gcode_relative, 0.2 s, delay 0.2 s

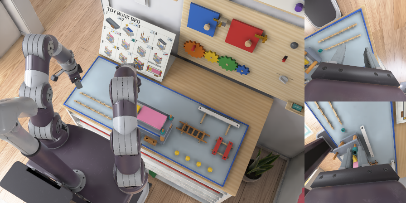R 411 21 907, 0 0 -100, 96 -26 0, 19. L 364 317 869, 0 0 -100, 55 83 0, 56. Base. Camera -105 -379 2188, 38 21 -90, 47 -88 -1

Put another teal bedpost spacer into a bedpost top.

T1 G91 G1 X0.3 Y-0.2 Z-3.5 A0.0 B0.0 C0.0 S8.9
